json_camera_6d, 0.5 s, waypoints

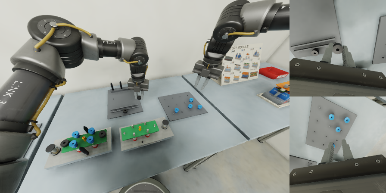R 290 -55 511, 0 73 68, 77 44 -47, 24. L -34 4 595, 0 73 69, 99 11 -12, 26. Base. Head 1 43. Camera 1353, 0 -73 -68
{"right": {"position": [0.290, -0.055, 0.511], "rotation": [0.642, -0.524, 0.559, 0.766, 0.438, -0.470], "gripper": 0.024}, "left": {"position": [-0.034, 0.004, 0.595], "rotation": [0.163, -0.678, 0.717, 0.987, 0.113, -0.117], "gripper": 0.026}, "base": [0.000, 0.000, 0.000], "head": [0.020, 0.751]}

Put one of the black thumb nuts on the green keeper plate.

{"right": {"position": [0.290, -0.055, 0.512], "rotation": [0.642, -0.524, 0.559, 0.766, 0.438, -0.469], "gripper": 0.024}, "left": {"position": [0.027, 0.070, 0.458], "rotation": [-0.344, -0.638, 0.689, 0.939, -0.233, 0.254], "gripper": 0.000}, "base": [0.000, 0.000, 0.000], "head": [0.017, 0.750]}
